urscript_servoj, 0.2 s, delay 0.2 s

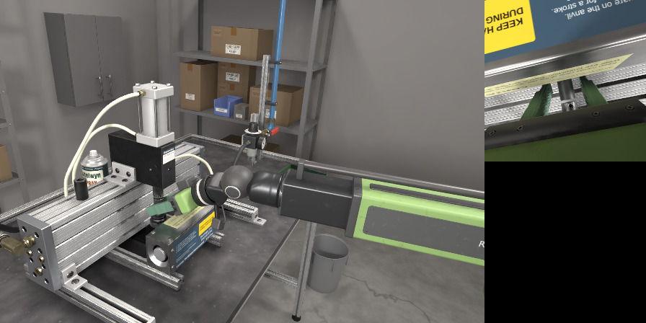R joints -9 113 -16 -32 18, 896 96 126, 86 -1 -51, 1 100 0, 50. Torso joints 615. Camera 392 679 574, 40 -83 -39, -89 -45 6
servoj([-0.1562, 0.113, -0.2758, -0.5533, 0.3217])
rq_move(140)
set_torso([0.615])

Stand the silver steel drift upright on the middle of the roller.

servoj([-0.1608, 0.082, -0.3127, -0.4866, 0.3593])
rq_move(123)
